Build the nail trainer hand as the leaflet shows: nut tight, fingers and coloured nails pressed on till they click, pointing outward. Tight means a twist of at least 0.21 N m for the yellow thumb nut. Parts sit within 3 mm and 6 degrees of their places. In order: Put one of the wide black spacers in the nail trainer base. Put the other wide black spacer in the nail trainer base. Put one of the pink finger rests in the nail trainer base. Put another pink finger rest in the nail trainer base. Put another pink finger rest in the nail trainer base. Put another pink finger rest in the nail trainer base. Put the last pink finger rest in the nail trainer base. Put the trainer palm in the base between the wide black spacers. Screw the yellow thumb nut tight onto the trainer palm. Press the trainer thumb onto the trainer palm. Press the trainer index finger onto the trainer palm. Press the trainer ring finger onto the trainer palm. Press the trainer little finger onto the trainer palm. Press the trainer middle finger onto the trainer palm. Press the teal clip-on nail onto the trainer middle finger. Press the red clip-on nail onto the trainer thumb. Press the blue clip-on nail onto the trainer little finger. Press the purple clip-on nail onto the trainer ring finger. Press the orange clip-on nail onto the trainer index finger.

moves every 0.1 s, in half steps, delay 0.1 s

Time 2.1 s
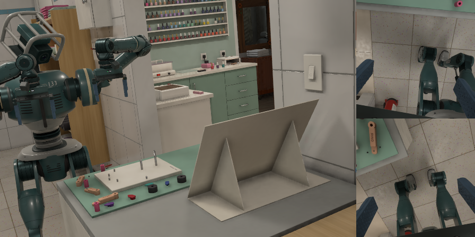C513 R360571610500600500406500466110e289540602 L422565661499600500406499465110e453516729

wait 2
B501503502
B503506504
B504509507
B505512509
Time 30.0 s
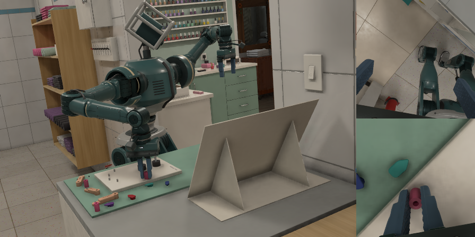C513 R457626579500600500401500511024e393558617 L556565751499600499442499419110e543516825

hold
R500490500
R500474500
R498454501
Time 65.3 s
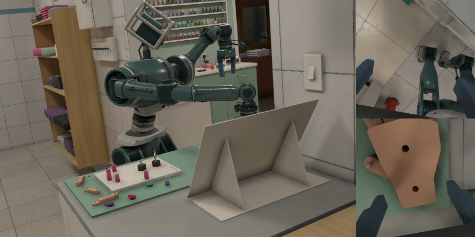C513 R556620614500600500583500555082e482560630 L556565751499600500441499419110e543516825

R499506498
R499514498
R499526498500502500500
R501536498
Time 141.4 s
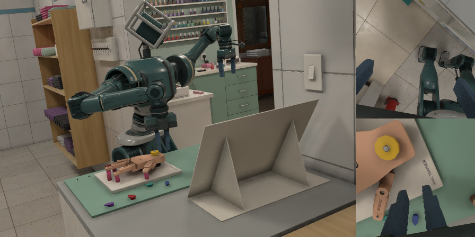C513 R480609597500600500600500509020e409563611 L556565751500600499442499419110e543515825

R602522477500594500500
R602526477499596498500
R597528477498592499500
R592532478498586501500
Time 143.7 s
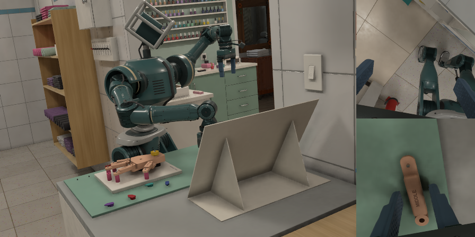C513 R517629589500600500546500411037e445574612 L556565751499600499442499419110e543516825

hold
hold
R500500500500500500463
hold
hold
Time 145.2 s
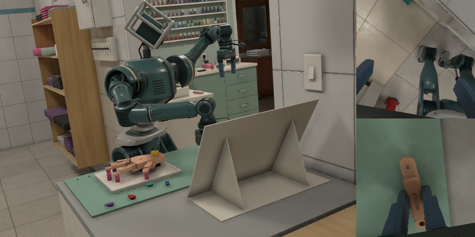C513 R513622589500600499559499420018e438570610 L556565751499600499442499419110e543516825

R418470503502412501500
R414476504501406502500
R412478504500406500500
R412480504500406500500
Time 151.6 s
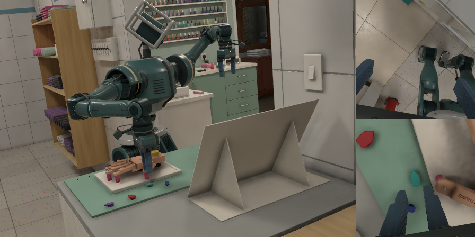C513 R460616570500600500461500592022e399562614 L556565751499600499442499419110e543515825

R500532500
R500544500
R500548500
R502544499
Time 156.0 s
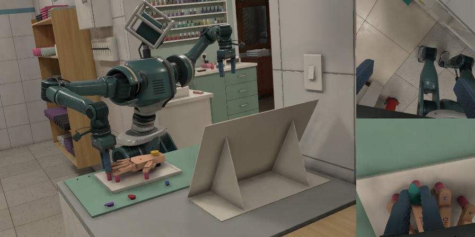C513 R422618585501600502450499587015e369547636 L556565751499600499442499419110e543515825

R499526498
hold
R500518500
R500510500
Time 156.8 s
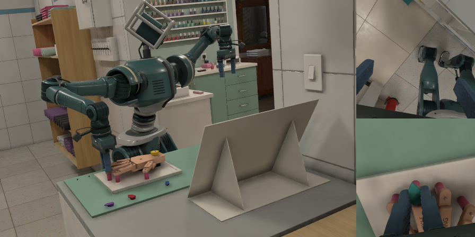C513 R422618585501600502450499586015e370547636 L556565751499600500442499419110e543516825

hold
R500494500500500500510
R500494500500500500507
hold
hold
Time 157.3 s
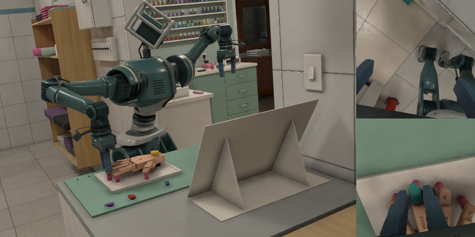C513 R422617585501600502450499586022e370546636 L556565751499600499441499419110e543515825

R499494498
R499482498
R510472485500516500500
R528470459500540500500
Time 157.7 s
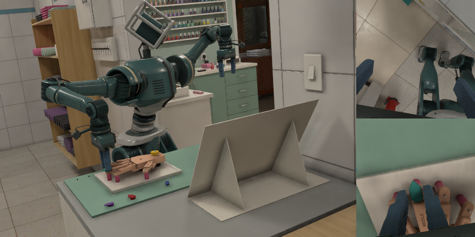C513 R422614585501600502451498587022e370547635 L556565751499600499442499419110e543515825

R546480433500562500500
R555494416498578501500
R560508410498586501512
R562518410498586501500
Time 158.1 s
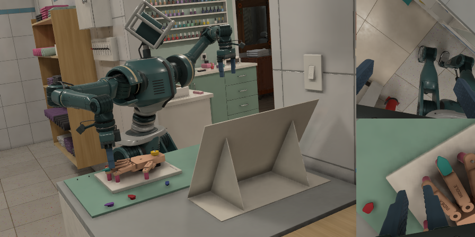C513 R433611569501600501499499600022e383554622 L556565751499600499442499419110e543516825

R558528413499582502500
R550534421499574502500e591530455
R539534439499558502500e580518467
R526526459496536501500e553514481
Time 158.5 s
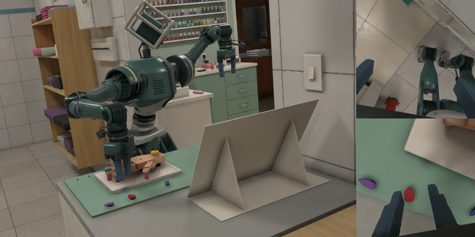C513 R445617552501600501554499584034e403562612 L556565751499600499441499419110e543515825

R513518480496518501500
R504508491
hold
R500500500500500500500
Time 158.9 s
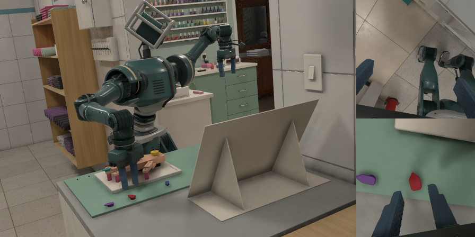C513 R447620548500600500564500577034e407563611 L556565751499600499442499419110e543515825

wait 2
R500510500
R500520500
R500532500
R500540500
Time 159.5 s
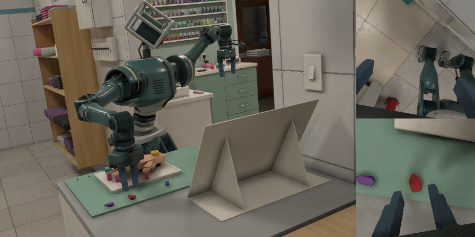C513 R447623548500600500564500577034e407564611 L556565751499600499442499419110e543515825

R500536500
R500526500
R500512500
R500504500
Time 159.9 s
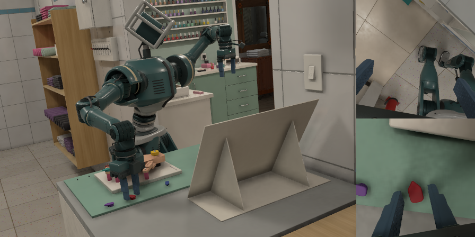C513 R447630548500600500564500577034e408566612 L556565751499600499442499419110e543515825

hold
R500500500500500500466
hold
hold
hold
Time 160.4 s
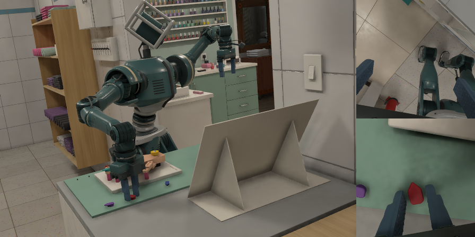C513 R447630548500600500564500577023e408566612 L556565751499600499442499419110e543515825

hold
hold
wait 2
R500486500
R501470504500494500500
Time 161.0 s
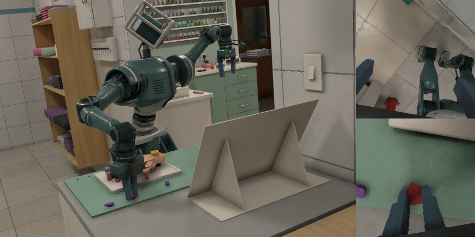C513 R447630548500600500564500577017e408566612 L556565751499600499442499419110e543515825

R504452515500470500500
R510444528500446500500
R513452540500426500500
R515468546500414500500
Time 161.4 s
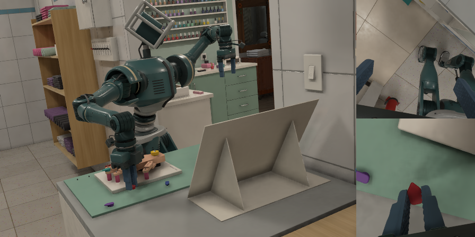C513 R449619552500600500540500592017e402562613 L556565751499600499442499419110e543515825

R514474548500410500500
R514474548502410499500
R516474548502408499500
R515476546500410500500
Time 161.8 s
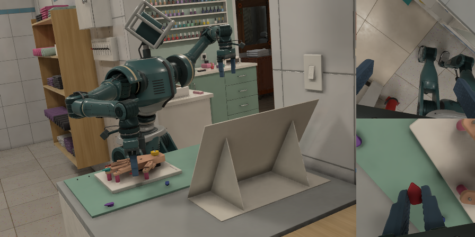C513 R452613563500600500473500596017e396560615 L556565751499600500442499419110e543515825

R515478546500410500500
R516480548501410502500
R515490546501416502500
R513498540502424499500
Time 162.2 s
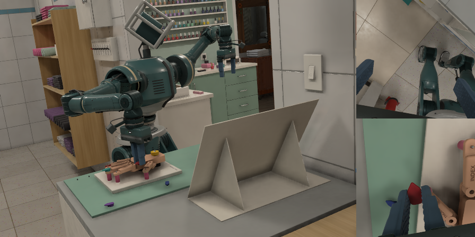C513 R455609573500600499418501558017e393558617 L556565751499600500442499419110e543515825

R510506528502444499500
R505510517500466500500
R502508508500484500500
hold
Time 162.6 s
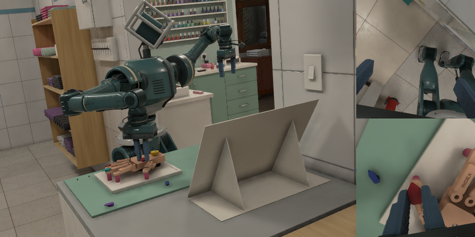C513 R457610579500600500403500525017e392558617 L556565751499600500442499419110e543515825

hold
hold
R500510500
R500520500502500501500
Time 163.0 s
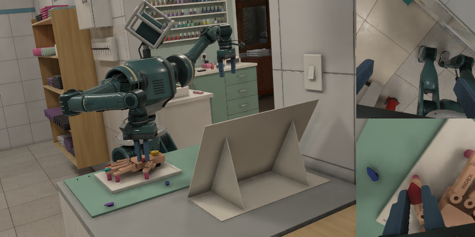C513 R457611579500600500403501524017e392558617 L556565751499600499442499419110e543515825

R500526500
R500528500
R501524502
R502516499
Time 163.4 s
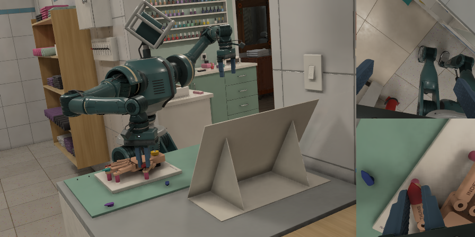C513 R457616579500600501403500524017e392559617 L556565751499600499442499419110e543515825

hold
R500502500
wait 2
R500506500
R500514500
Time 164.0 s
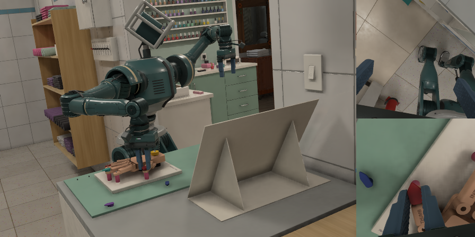C513 R457617579500600501403500524017e392559617 L556565751499600499442499419110e543515825

R500520500
R500526500
hold
hold
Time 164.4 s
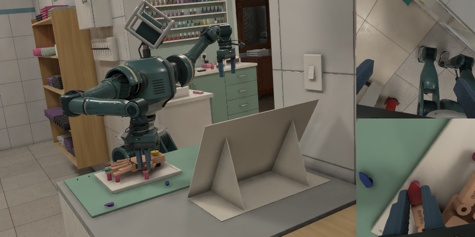C513 R457618579500600500403500524017e392559617 L556565751499600499442499419110e543515825

R500518500
R500510500
R500502500
R500496500
R500494500
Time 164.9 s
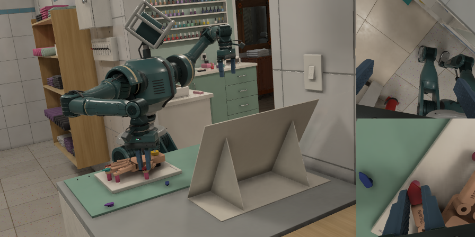C513 R457618579500600501403500524017e392559617 L556565751499600499442499419110e543516825

hold
hold
R500494500499500498510
R500494500500500500507
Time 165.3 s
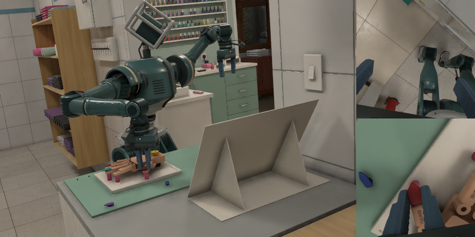C513 R457617579500600501403500524023e392559617 L556565751499600500442499419110e543515825

hold
R500502500502500499500
R500494500
R500478500
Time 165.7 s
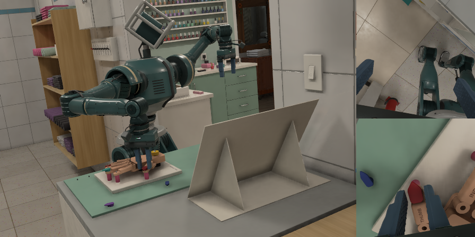C513 R457616579500600501403500524024e392559617 L556565751499600500442499419110e543515825

R518470491500492500500
R549476474498480501500e551512475
R573496463498472501506e574516469
R576526462498470501500
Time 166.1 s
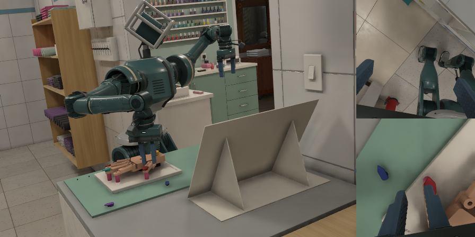C513 R466612574500600501401500512028e402561613 L556565751499600499442499419110e543515825

R560542469498474501500
R534540482500484500500
R514528492
hold
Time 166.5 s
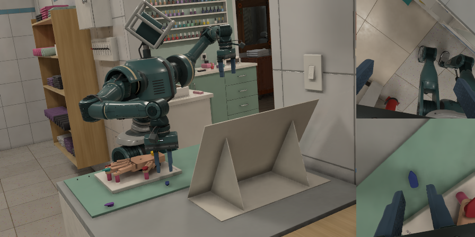C513 R475619570500600501400500499030e411564610 L556565751499600499441499419110e543515825

hold
hold
R500510500
R500522500
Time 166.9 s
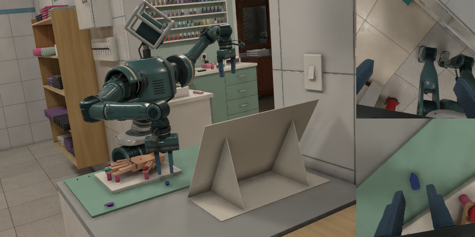C513 R475620570500600500400500499030e412565610 L556565751499600499442499419110e543515825

R502534499
R502540499
R500536500
R500526500
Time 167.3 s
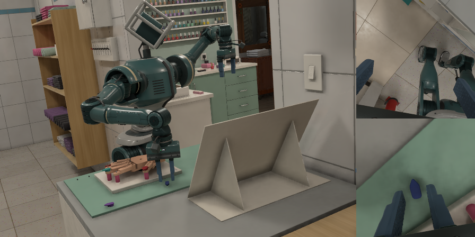C513 R475628570500600500400500499030e412567611 L556565751499600499442499419110e543515825

R500514500
R500504500
hold
R500498500498500501470
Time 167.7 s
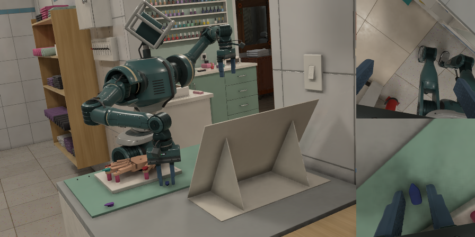C513 R475630570500600500400500499030e412568611 L556565751499600499442499419110e543515825

hold
R500500500500500500500
hold
hold
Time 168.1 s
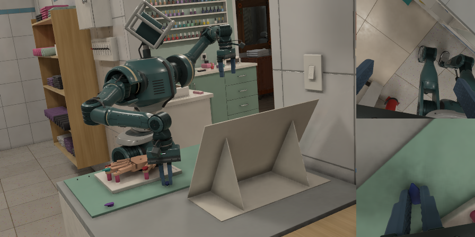C513 R475630569500600500400500499013e412568611 L556565751499600499442499419110e543515825

hold
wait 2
R500484500
R500466500
R500444500
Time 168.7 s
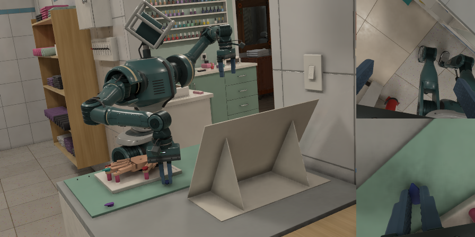C513 R475626569500600500400500499013e412567611 L556565751499600499442499419110e543515825

R497432503500504500500
R476428517500520500500
R452434534500538500500
R426454554500560500500
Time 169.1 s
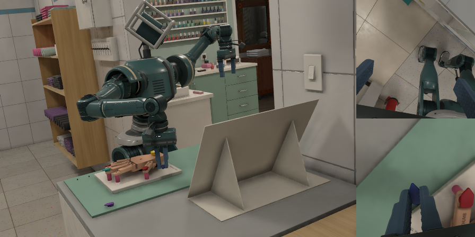C513 R470612573500600499401500514013e405562612 L556565751499600500442499419110e543515825

R409478567502576499500
R400492572502582499500
R398494574502584499500
R399494576502584499500
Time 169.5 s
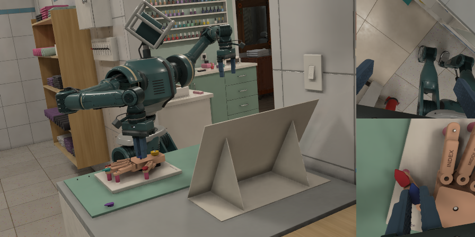C513 R452608586500600499420501560013e388556619 L556565751499600500442499419110e543515825

R401496576502582499500e412458585
R404502571502580499500
R412508564502574499500
R436514547502552501500
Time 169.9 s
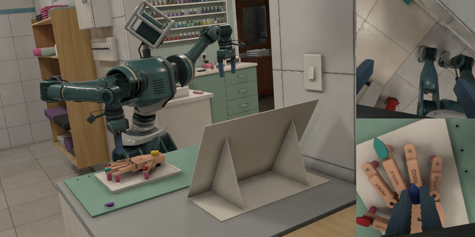C513 R431608601501600499469501595013e368547638 L556565751499600500442499419110e543515825

R464516527501530502500
R484512511500514500500
hold
hold
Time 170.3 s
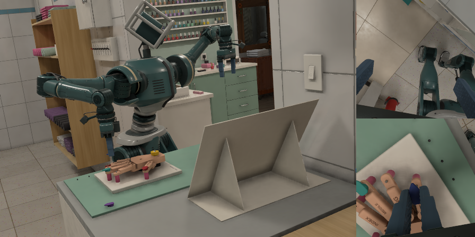C513 R424610607500600500490500599013e362542648 L556565751499600500442499419110e543515825

hold
R500510500501500502500
R500520500
R500526500
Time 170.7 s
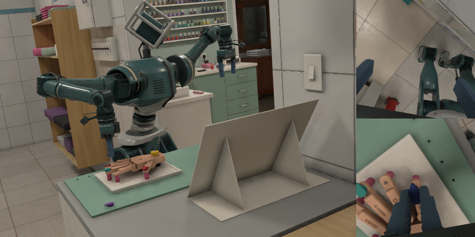C513 R424612607500600500490500599013e362542648 L556565751499600499442499419110e543515825

R500524500500502500500
R500520500
R500514500
R500508500
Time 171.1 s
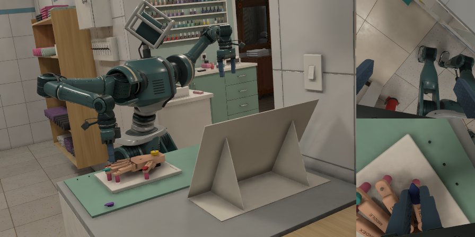C513 R424616607500600500490500600013e363542647 L556565751499600499442499419110e543515825

hold
hold
R500506500
R500514500
R500520500
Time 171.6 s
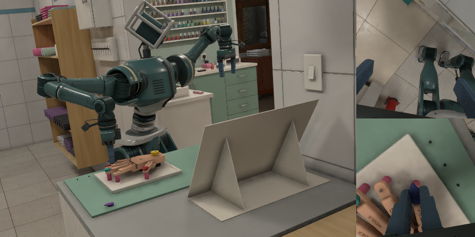C513 R424617607500600500490500600013e363542646 L556565751499600499442499419110e543515825

R500524500
R500524500
hold
R500516500
R500508500e501506498
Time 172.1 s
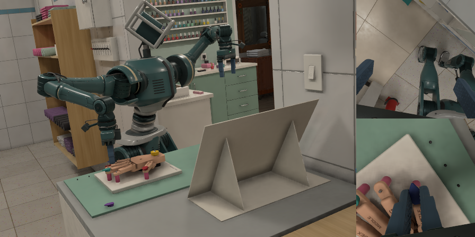C513 R424617607500600500491500600013e363542646 L556565751499600499442499419110e543515825

R500502500e498508501
R500494500
hold
R500494500
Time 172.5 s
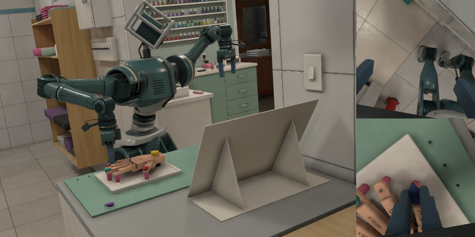C513 R424617607500600500490500600013e363543646 L556565751499600500442499419110e543515825

hold
hold
R500494500500500500510
R500494500500500500507
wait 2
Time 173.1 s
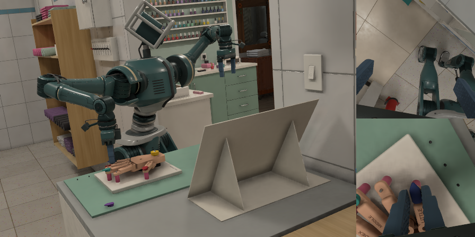C513 R424616607500600500490500600020e363543647 L556565751499600499441499419110e543515825

R499492498
R499474498
R503466474500496500500
R508472433500492500500
